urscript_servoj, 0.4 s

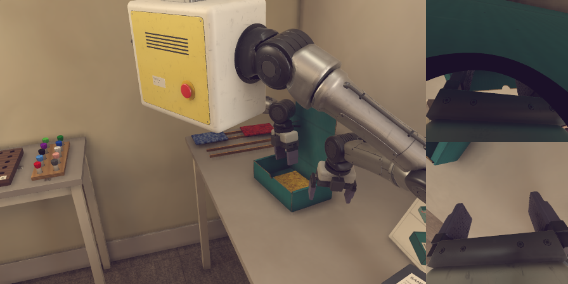R joints 9 64 -58 133 39 -67 24, 251 -250 921, 7 20 -98, 64 -76 -11, 94. L joints 51 21 -90 99 56 -73 59, 385 -1 898, -6 -17 -98, -35 -92 18, 67. Torso joints 502. Base. Camera -615 -711 1565, 61 66 -44, 72 -69 -6
servoj([0.1507, 1.1212, -1.0059, 2.3258, 0.6844, -1.1627, 0.4264]) # right
rq_move(1) # right
servoj([0.8842, 0.3698, -1.5737, 1.7306, 0.9809, -1.2754, 1.0313]) # left
rq_move(73) # left
set_torso([0.502])
set_base([0.000, 0.000, 0.0000])

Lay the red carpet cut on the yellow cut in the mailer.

servoj([0.1513, 1.1210, -1.0057, 2.3267, 0.6848, -1.1640, 0.4270]) # right
servoj([0.9150, 0.3598, -1.5725, 1.7648, 0.9914, -1.3494, 1.0704]) # left
rq_move(92) # left
set_base([0.000, 0.000, 0.0001])
